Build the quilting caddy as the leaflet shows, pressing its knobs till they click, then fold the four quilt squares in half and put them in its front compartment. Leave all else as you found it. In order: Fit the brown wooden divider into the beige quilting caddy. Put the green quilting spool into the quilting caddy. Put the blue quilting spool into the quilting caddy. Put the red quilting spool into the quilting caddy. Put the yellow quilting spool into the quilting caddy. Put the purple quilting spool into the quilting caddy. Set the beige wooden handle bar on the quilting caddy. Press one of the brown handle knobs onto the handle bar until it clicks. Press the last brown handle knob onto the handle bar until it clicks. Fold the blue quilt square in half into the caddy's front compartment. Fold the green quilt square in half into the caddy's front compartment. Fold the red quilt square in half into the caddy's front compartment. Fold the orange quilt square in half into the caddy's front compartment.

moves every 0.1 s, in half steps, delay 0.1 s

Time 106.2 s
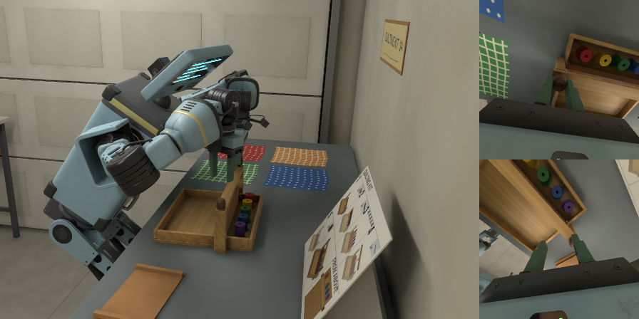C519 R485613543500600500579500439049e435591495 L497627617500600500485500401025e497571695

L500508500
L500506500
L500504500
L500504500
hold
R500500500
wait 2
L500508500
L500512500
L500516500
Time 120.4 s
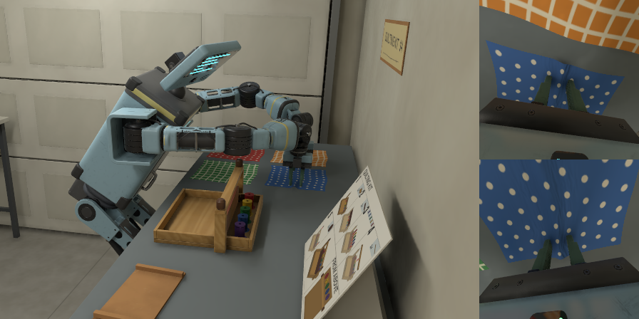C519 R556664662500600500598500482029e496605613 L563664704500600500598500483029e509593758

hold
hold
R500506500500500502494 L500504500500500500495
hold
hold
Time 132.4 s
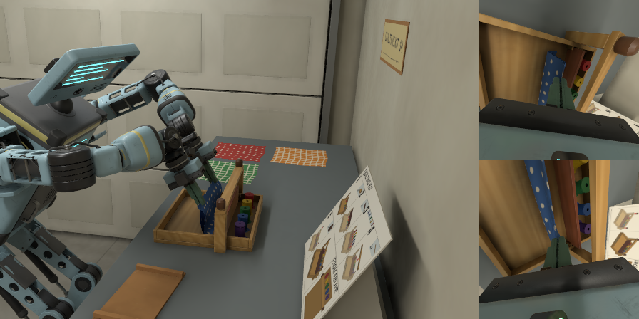C519 R470640555549587494586450489002e399591496 L476639598550586494586449489002e422571671

R478524504 L476528502e526572528
R478526504 L476528504e529598533
R478526504 L477528506e524600528
R476524502e499506494 L480526504e515586517
R476524502e495510490 L478526502e509574513
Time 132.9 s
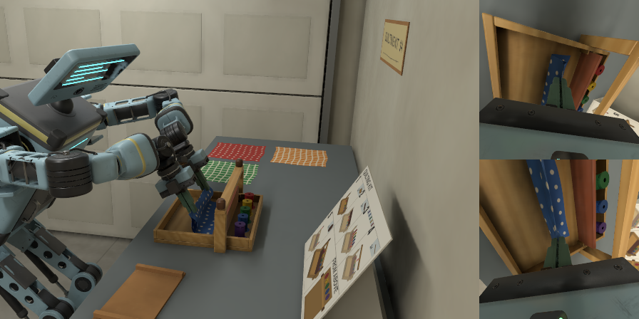C519 R464646556549587494586450489002e398594494 L470646599550586494586450489002e427589678

R476526502e497514492 L476528502502500500500e505570510
R478526504e494512495 L478526502e504566504
R478526504 L478526504e499566506
R478524502 L476526504e497558506
R476524502 L476526502e496552504
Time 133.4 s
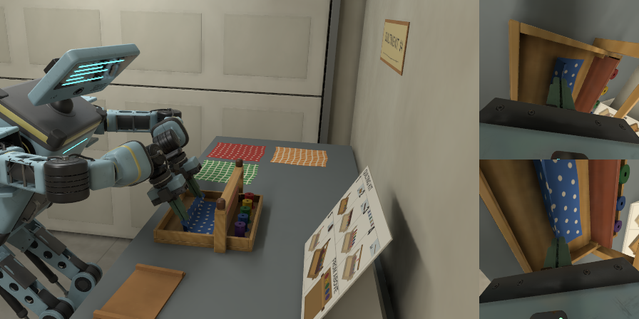C519 R458653557549587494586450489002e397597492 L464653600550586494586450489002e429608680

R478524502 L478526502e496546502
R484516503 L484518501e496532502
R490512501 L490512501e498520502
Le498512502
hold
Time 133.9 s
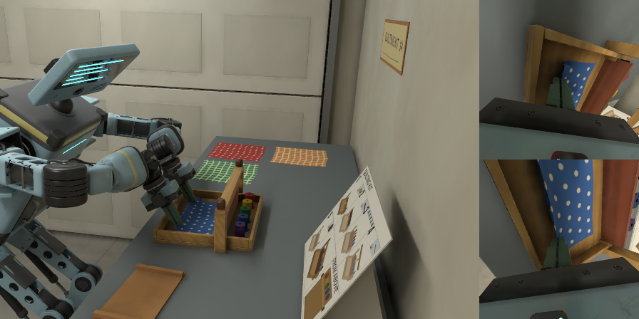C519 R454658557549587494586450489002e396599491 L459658600550586494586449489002e428618681

hold
hold
hold
R500500500500500500514 L500500500500500500514
hold
hold
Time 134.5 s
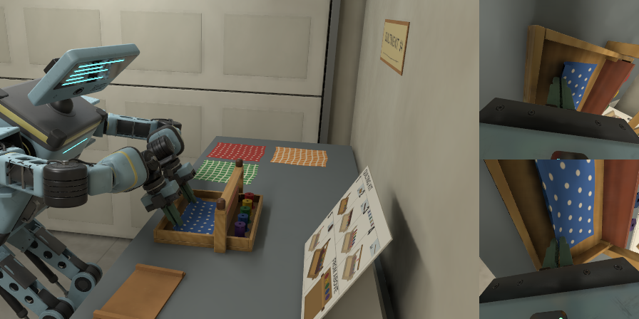C519 R454658557549587494586450489012e396599491 L459658600550586494586450489003e428619681

hold
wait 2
R498496500 L498496500
R494490501500500500505 L494490499500500500505
R490480501 L490480501
R488474503500500500506 L488474503500500502510e500498500
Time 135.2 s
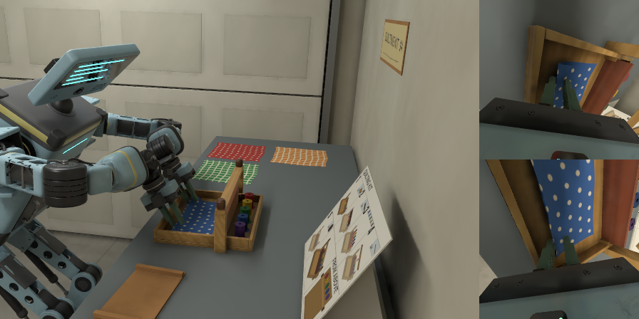C519 R453657557549587494586450489021e396599491 L459657600550586494586449489017e428618681

R491466507502500504500 L491468507499500506500
R501462512501500512508 L499464510501500512508
R516458519502500522500 L516456521504500520500
R530454529503500530507 L530452529503500530507
R537456539503502532500 L537454539503500534500
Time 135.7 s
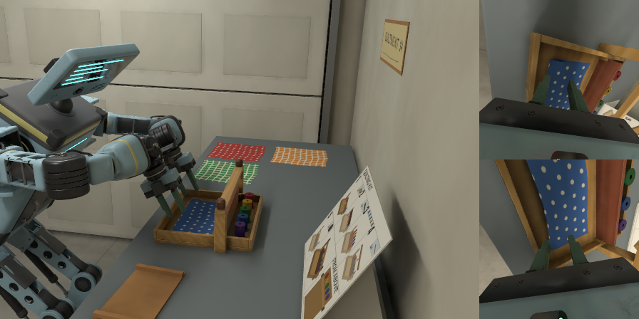C519 R453648560542591495590458489035e398594493 L458648603542590495590457488035e428615681

R538462551503502532503 L540460548503502532504
R537474563505504531500 L545474562503506530500
R538482576506508527504 L548482574504506528503e496464526
R539488578504508524500 L547488578504506524500e496450526
R538488574502506522500 L546484572504506522500e497454512
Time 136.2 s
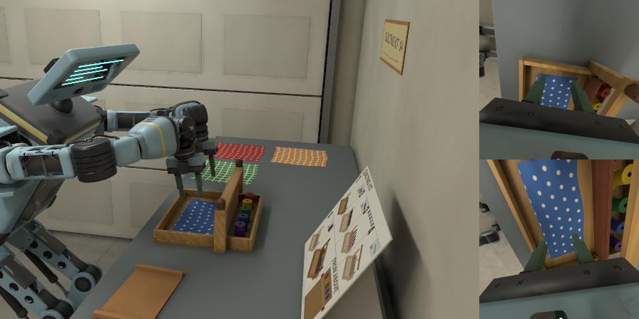C519 R463639575514599498598486484049e408591515 L470639617514599498598486484049e428607684

R528490553503506516500 L534488553503506516500e498474504
R517494532503504510500 L521494532501504510500e500480498
R509498513 L511498515502502504500
R504500504500502500500
hold
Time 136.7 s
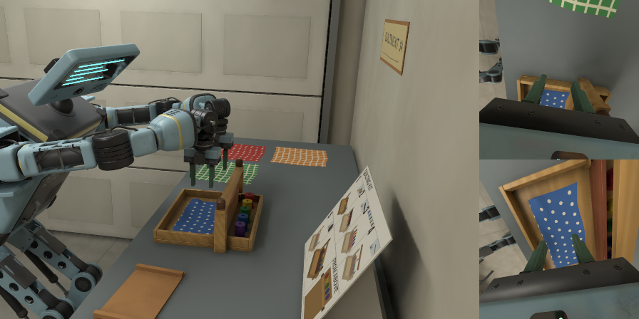C519 R469637587499600500598501480049e413591535 L478637629500600500598500480049e427599686

hold
B500501500
B500504500
B500507500
B500511500
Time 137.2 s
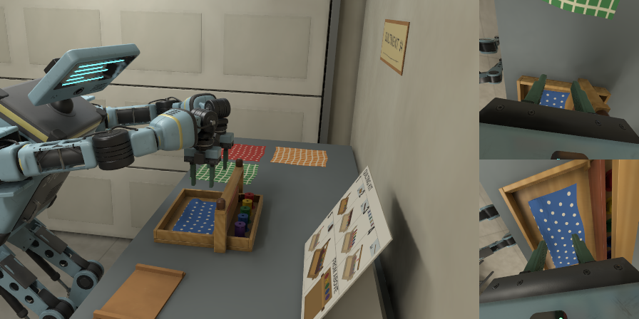C519 R469637588500600500598500480049e413591536 L478637630501600500598499480049e427599687

B500514500
B501518500
B501521500
B500524500
L500500502 B500527500
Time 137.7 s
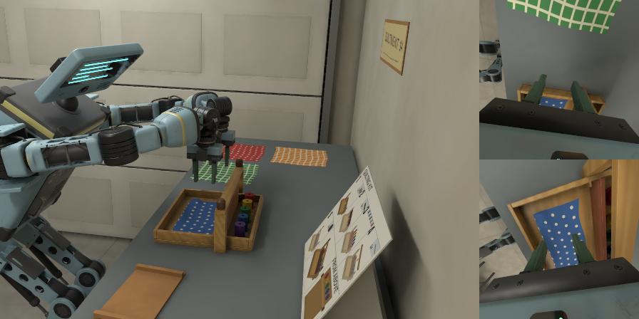C519 R470637597500600500598500480049e414591544 L479637639501600500598499480049e429599695

B501530500
B501532500
B500534500
B500536500
B501537499
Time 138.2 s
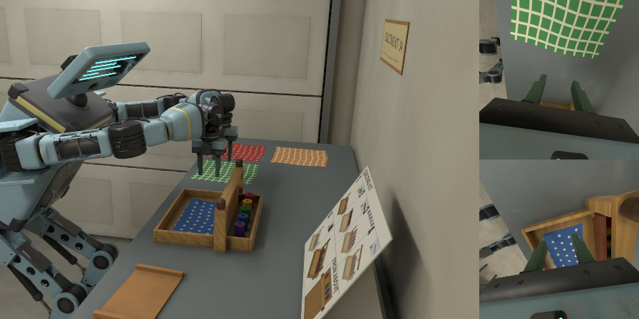C519 R473637614500600500598500480049e416591560 L482637656501600500598499480049e431599711

B501538499
B501539500
B501539500
B500539500
B500539500
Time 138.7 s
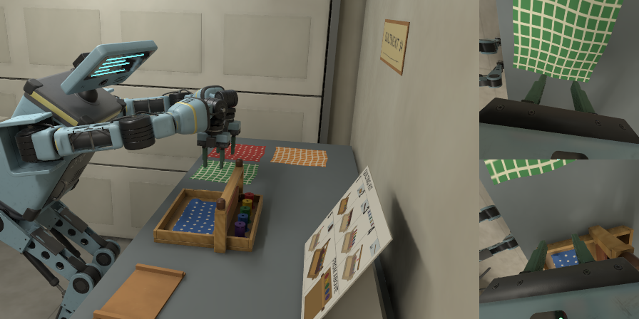C519 R476637634500600500598500479049e419591580 L485637676501600500598499479049e434599731

B501538500
B501537500
B501536500
B500535500
B500533500
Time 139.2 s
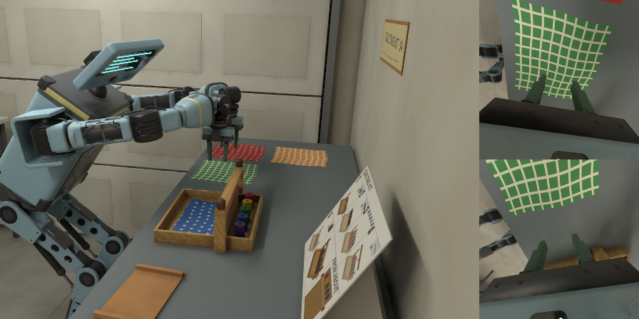C519 R478637654500600500598500479049e422591600 L487637696501600500598499479049e437599751

B500530500
B501527500
B501525500
B501522500
B500519500
